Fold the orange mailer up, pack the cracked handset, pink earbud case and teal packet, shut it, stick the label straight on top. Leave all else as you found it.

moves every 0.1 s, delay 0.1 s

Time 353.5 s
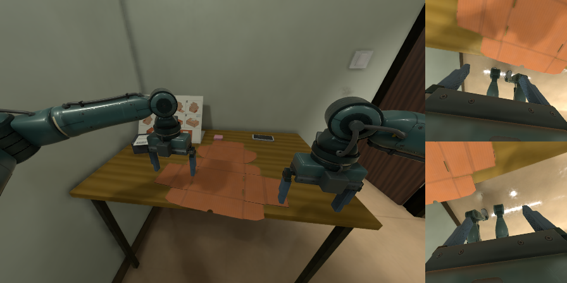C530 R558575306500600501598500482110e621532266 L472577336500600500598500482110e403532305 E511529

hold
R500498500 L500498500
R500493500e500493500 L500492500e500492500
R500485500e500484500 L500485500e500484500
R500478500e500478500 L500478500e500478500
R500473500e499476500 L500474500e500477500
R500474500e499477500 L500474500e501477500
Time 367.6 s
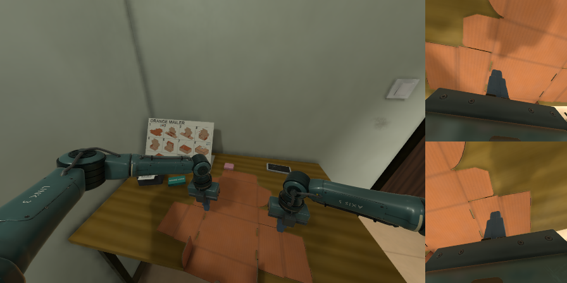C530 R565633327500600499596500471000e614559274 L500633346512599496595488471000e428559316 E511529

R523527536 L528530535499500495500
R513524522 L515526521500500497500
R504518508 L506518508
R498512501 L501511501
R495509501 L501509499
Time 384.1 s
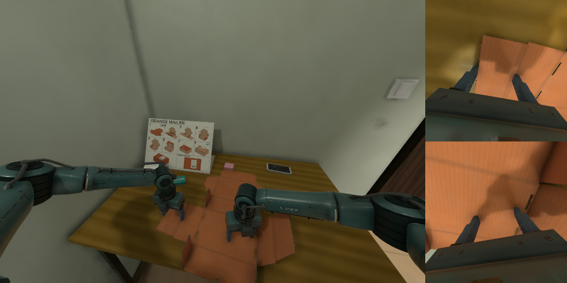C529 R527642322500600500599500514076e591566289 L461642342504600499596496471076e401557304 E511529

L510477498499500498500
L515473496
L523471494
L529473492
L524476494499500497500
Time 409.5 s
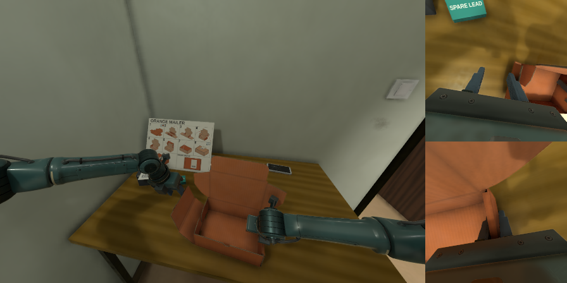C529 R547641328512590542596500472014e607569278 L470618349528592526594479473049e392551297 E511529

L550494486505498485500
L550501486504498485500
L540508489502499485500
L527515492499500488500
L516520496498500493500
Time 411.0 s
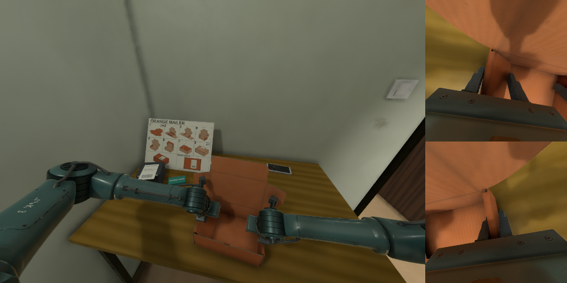C529 R547641328512590542596500472014e607569278 L500637340515589544596498472050e420566313 E511529

L501507500500501501500
hold
hold
L494501503499500500490
L488500505499500500490
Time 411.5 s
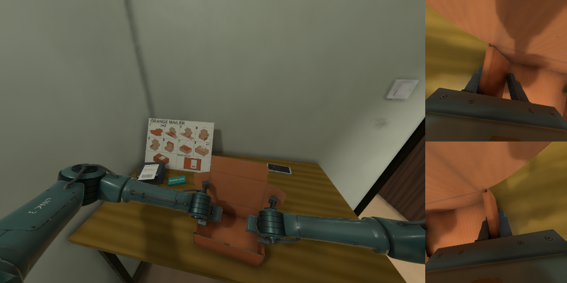C529 R547641328512590542596500472014e607569278 L500639340513589544596500471051e420566312 E511529

L486499506500500500490
L489498505500500500460
L494499503
hold
L497500503501499501500
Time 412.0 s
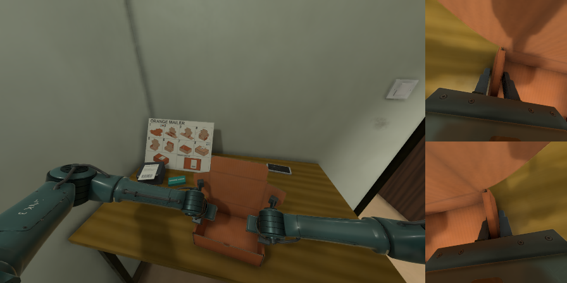C529 R546641328512590542596500472014e606569279 L495639341514589543596499471019e416565311 E511529

hold
hold
L500501501500500500497
hold
L500505502
L500510502
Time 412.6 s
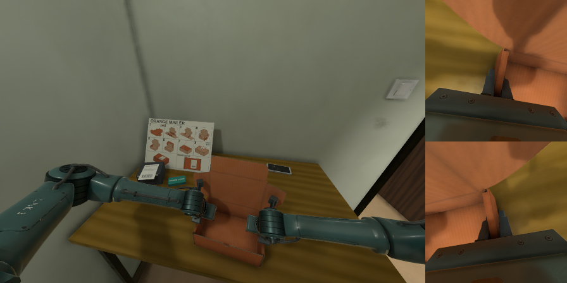C529 R547641328512590542596500472014e607569279 L495639342513589543596500471009e416565311 E511529

L500516502e503505500
L500522502e505507500
L500521501500500501507
L499518501
hold
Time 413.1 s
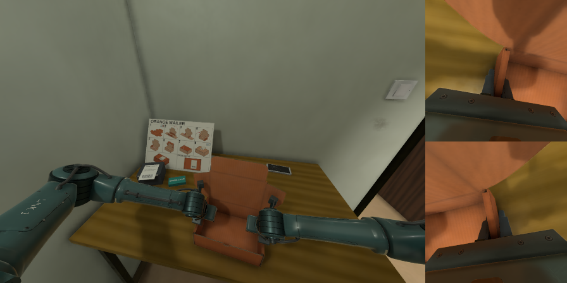C529 R547641328512590543596500472014e606569279 L495641343513589543596500471010e417566312 E511529

hold
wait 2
R502499501502500499506 L500509501
R501489501 L500503501
R501488502 L500502501
R499492504502499500500 L500502503501499499500
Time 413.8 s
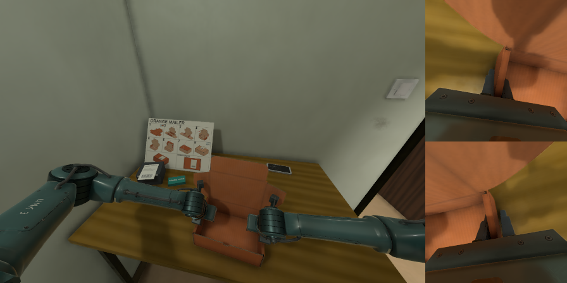C530 R547637327513589543596500472020e607567278 L494641342512590543596500471010e417565311 E511529

R498499516501497500500 L497502512501497499500
R497501531500495500500 L495502523501495499500
R496501538500494500500 L493502529501494500500
R496500538500494500500 L493503528501494500500
R496500538500494500500 L493503527501493500500
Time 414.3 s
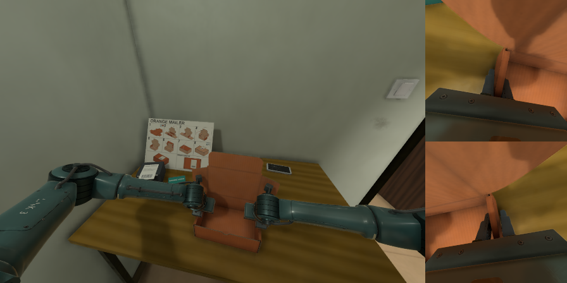C530 R545637342510589544598499480020e603566282 L492641352510589544598500479009e418565311 E511529

R496501539500494500500 L494503528501493500500e508498504
R496501539500494500500 L494503528501494500500
R496500535501494501500 L494503526501494500500
R497500523 L495503517
R499501508500499500500
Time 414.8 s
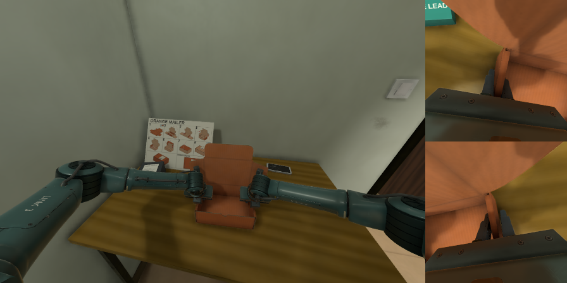C530 R543637359505589546599500489020e595565287 L490640364505590544599500489009e421564313 E511529

hold
hold
R501500499 L499502501501500500511
R500496497 L499498499
R499477489 L498481490
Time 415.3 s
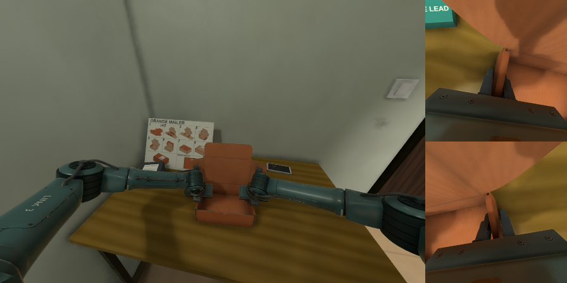C530 R543636359505589545599500489020e595565287 L489640364505589544599500489020e421564313 E511529

R497457479 L499462480
R499444474500501500500 L498450475e483475498
R502443475500504501500 L498452472
R509443479499512503500 L500464465
R517448483499519505500 L502479456
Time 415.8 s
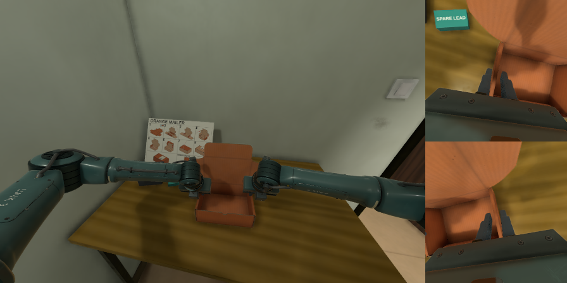C530 R544610347507589545598502482020e604552284 L488619351506589545599499489020e413554311 E511529

R524465484499526506500 L505494448e500498500
R528490483498530507500 L506504449e505505501
R530517483498531507500 L504506466e504506501
R527534484499528506500 L502503487
R517529490499518504500
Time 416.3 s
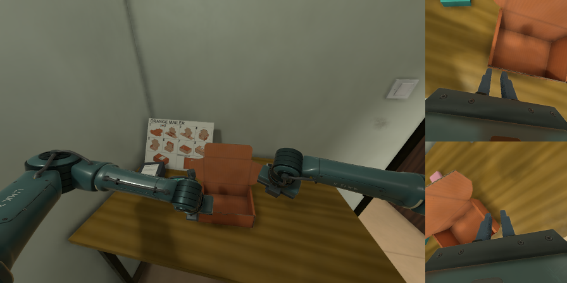C530 R558608339516591537577512437020e612552278 L490618332506589545599499489020e413555311 E511529

R506511496
R500501500
hold
hold
hold
L500500499
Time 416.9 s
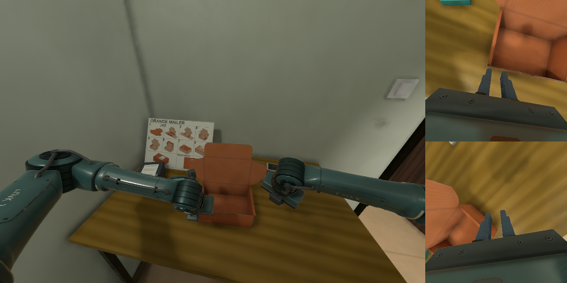C530 R559611338517592536573513433020e612554277 L490618332506589545599500489020e413555311 E511529

hold
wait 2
B500499502
B501498510
B503495521
B505492534
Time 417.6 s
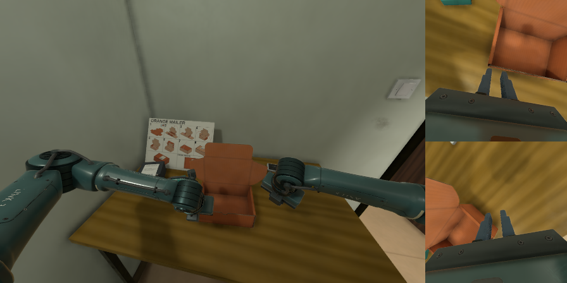C530 R559611338517592536573513433020e612554278 L490618331506589545599500489020e412555311 E511529

B506490544
B508488554
B509486562
B510485569
B511484575
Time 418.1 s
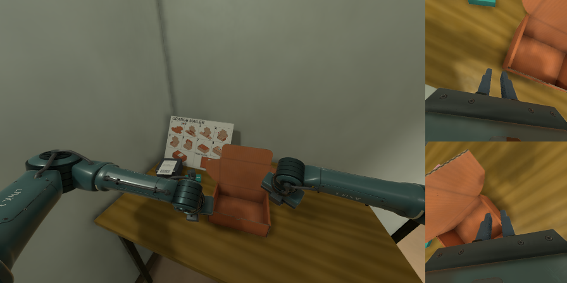C530 R559611338517592536573513433020e612554280 L490618331506589545599499489020e411555309 E511529

B513483580
R500500500 B513482583
B513482582
B512482582
B512483578
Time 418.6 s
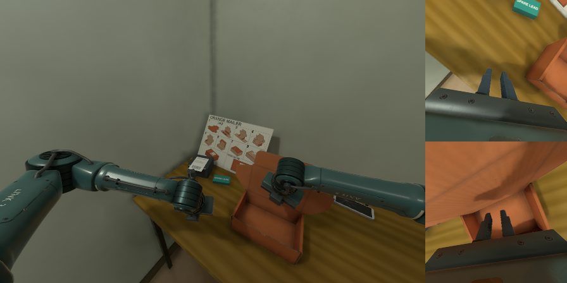C530 R559611338517592536573513433020e612554280 L490618331506589545599499489020e411555309 E511529

B511483575
B510485568
B509486561
B508489552
B506490543
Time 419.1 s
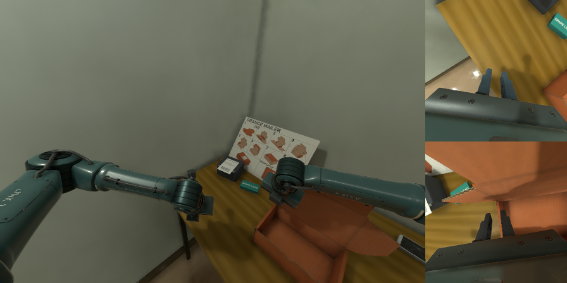C530 R559611338517592536573513433020e612554279 L490618331506589545599499489020e412555310 E511529

B505493532
B503495521
hold
hold
hold
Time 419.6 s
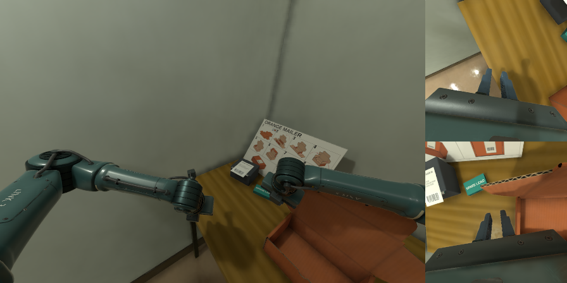C530 R559611338517592536573513433020e613554277 L490618331506589545599499489020e413555311 E511529

B500500501 E493500
E472502
E440504
E406506
E382507
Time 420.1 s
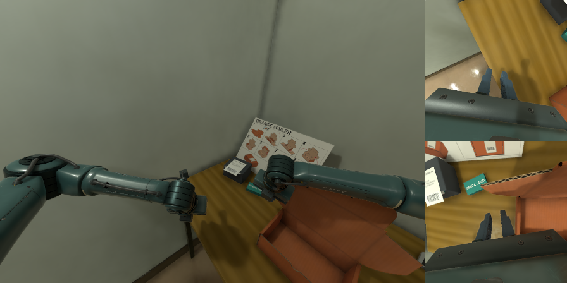C530 R543611345512592538581513443020e605554292 L476618329499589545600499502020e402555298 E503530

E374508
E384507
E411506
hold
hold
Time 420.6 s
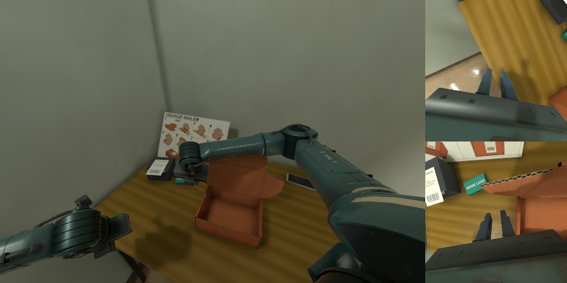C532 R472610348489592538599513497020e552553338 L424617298474589538582500557020e379554232 E469532

hold
hold
hold
hold
hold
R517479501499506501540
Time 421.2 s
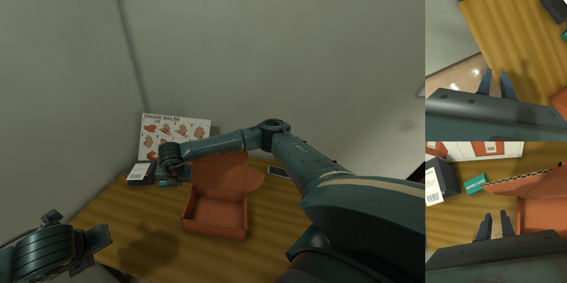C532 R465610347487592537599513503020e546553340 L420617294473589536579500561020e379554226 E466532

R533458502498512502540
R542446503497515502540
R543447502497515502540
R542448503497514502540
R542447503497514501539
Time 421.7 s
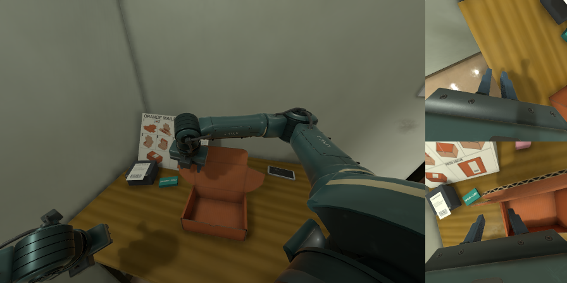C532 R485586348492593536596517479061e564543339 L420617294473589536579499561020e379554226 E466532

R543447503497515501500
R544450503497516502500
R550457506496519502500
R556467509496521502500
R561480513495524503500
